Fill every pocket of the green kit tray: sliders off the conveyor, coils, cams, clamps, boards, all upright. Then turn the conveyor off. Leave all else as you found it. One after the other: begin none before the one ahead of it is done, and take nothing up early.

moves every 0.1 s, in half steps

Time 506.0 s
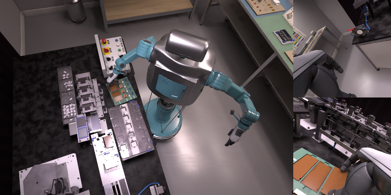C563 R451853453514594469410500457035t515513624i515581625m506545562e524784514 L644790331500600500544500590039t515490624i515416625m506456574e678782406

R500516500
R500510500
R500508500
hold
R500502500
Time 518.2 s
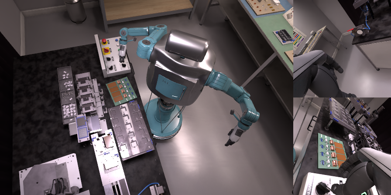C563 R471824505501600500476500403026t515526624i521567625m504568625e541761522 L644790331500600500544500590039t515490624i515416625m506456574e678782406

R500540503500498500500e491504503
R500558503e487506504
R500564503e484514501
R500556503500500503500e489518497
R500542500e495518494
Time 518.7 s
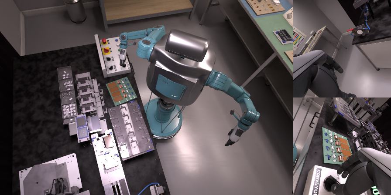C563 R471838505500600500476500403026t515526624i521567625m504568625e538764522 L644790331500600500544500590039t515490624i515416625m506456574e678782406

R501528499e497520491
R500518500e499522490
R500512500e497514494
R500508500e497508497
hold
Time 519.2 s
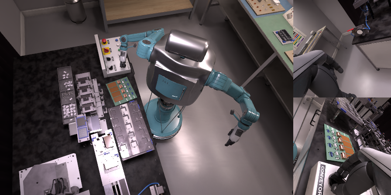C563 R471843505499600500476500403026t515526624i521567625m504568625e538768520 L644790331500600500544500590039t515490624i515416625m506456574e678782406

hold
hold
Rt500505500i500495500m500495500
hold
Rt500505500i500495500m500495500
Rt500504500i500495500m500495500
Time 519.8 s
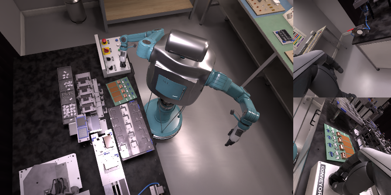C563 R471843505499600500476500403018t515530624i521563625m504563625e538768520 L644790331500600500544500590039t515490624i515416625m506456574e678782406

Rt500504500i500495500m500495500
Rt500504500i500494500m500495500
Rt500504500i500499500m500495500
Rt500504500m500500499
Rt500504500m500501499
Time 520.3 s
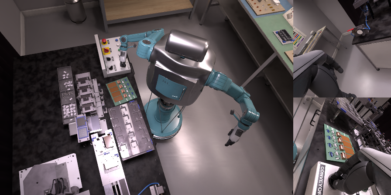C563 R471843505499600500477500403007t516536624i521558626m504558626e538768520 L644790331500600500544500590039t515490624i515416625m506456574e678782406

Rt500502499i500495499m500497499
Rt500507497i500491497m500493498
Rt501512495i499487495m500492497
Rt501514495m500493497
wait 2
R500500503500484500500e489514497
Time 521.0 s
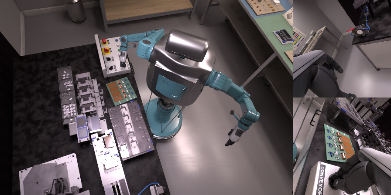C563 R471843505500600500477500403004t515538624i520557625m504557625e538769520 L644790331500600500544500590039t515490624i515416625m506456574e678782406

R500500503500466500500e477518499
R500500503501454499500
R500500503501448499500
R501500501500444500500
R501498501500442500500
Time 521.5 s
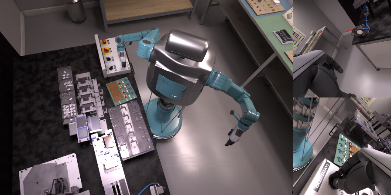C563 R471843505499600500517500402004t517538624i520558626m504555625e528770523 L644790331500600500544500590039t515490624i515416625m506456574e678782406

R501500501501440499500
R501500501501440499500e453500508
R501498501500444500500e466512499
R501498501500448500500
R501500501500452500500t499513495i500487496m501497499
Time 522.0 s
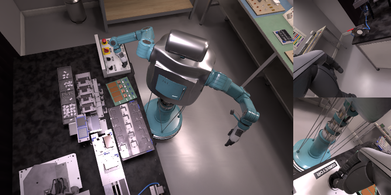C563 R471843505499600500565500424004t516538624i520558625m504555625e517770525 L644790331500600500544500590039t515490624i515416625m506456574e678782406

R500500503501458499500
R500498503501476499500
hold
R501500501
R501500501500500500500
hold
Rt500510497i500491497
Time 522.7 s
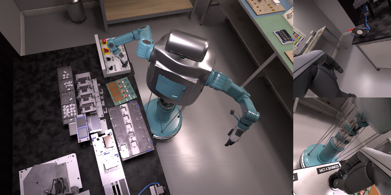C563 R471843505500600500579500438005t515537624i521557626m505557626e513769526 L644790331500600500544500590039t515490624i515416625m506456574e678782406

Rt500504499i500497499m500499500
Rt500499500i500501500m500501500
Rt500499500i500501500m500502500
Rt500498500i500502500m500502500
Rt500498500i500502500m500502500
Rt500495500i500507500m500506500
Rt500492500i500509499m500509499
Ri500506499
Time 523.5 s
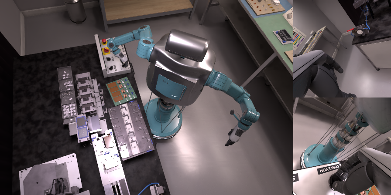C563 R471843505500600500578500438018t515531624i521565626m505563625e513769526 L644790331500600500544500590039t515490624i515416625m506456574e678782406

R500500500m500504500
Rt500498500
hold
R500498500
R500492500
R500484500
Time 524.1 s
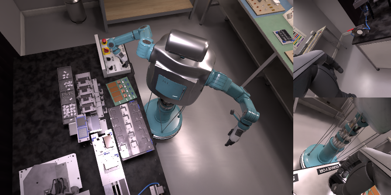C563 R471842505500600500578500438026t515527624i521567625m504568625e513768526 L644790331500600500544500590039t515490624i515416625m506456574e678782406

R500470500
R500456500
R500440500
R500428500
R500422500e511474509
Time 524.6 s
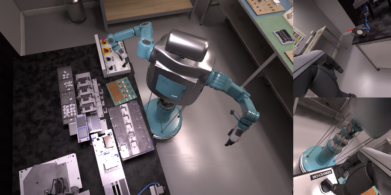C563 R471829505500600500578500438026t515527624i521567625m505568625e515762528 L644790331500600500544500590039t515490624i515416625m506456574e678782406

R500420500e513484505
R500430500e508490503
R500446500e507496502
R500462500e503500500
R500474500
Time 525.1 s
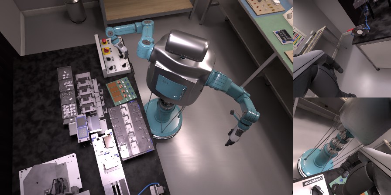C563 R471812505500600500578500438026t515527624i521567625m505568625e517759529 L644790331500600500544500590039t515490624i515416625m506456574e678782406

R499486499
hold
hold
hold
hold
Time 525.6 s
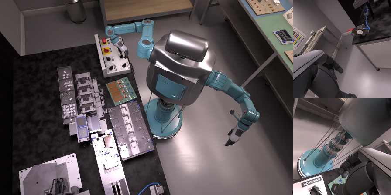C563 R471810505500600500578500438026t515527624i521567625m505568625e517759529 L644790331500600500544500590039t515490624i515416625m506456574e678782406

hold
hold
hold
hold
hold
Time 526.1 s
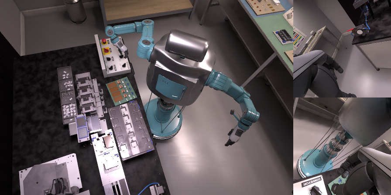C563 R471810505500600500578500438026t515527624i521567625m505568625e517759529 L644790331500600500544500590039t515490624i515416625m506456574e678782406

done
